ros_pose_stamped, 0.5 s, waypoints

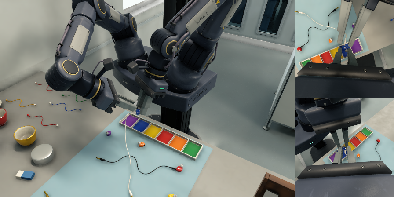R 416 195 125, -66 38 -64, 50 87 0, 14. L 380 206 94, 33 -12 -94, -32 -95 0, 18. Camera 802 597 581, -60 -52 -61, -66 75 1
right_pose: {position: {x: 0.4161, y: 0.1947, z: 0.1248}, orientation: {x: -0.235, y: -0.876, z: -0.108, w: 0.408}}
right_gripper: {position: 0.0141}
left_pose: {position: {x: 0.3803, y: 0.2064, z: 0.0945}, orientation: {x: 0.971, y: -0.159, z: 0.177, w: 0.031}}
left_gripper: {position: 0.0177}

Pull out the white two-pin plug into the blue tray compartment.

right_pose: {position: {x: 0.4087, y: 0.1985, z: 0.1001}, orientation: {x: -0.234, y: -0.866, z: -0.120, w: 0.426}}
left_gripper: {position: 0.0000}
